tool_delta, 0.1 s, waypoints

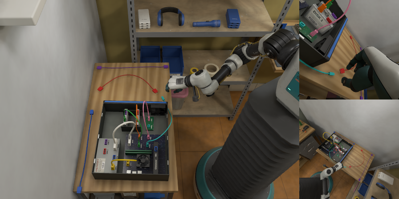R 120 1087 858, -15 94 32, -98 -17 5, 12, tips 15 28 125, 16 65 126, 6 43 75, -10 40 66, -21 39 59. Base. Camera 1215, 0 81 59, 100 0 0

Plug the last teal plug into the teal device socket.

R481510527494486463499t500500500i500500500m499501502r500501501l500500499 B500499500
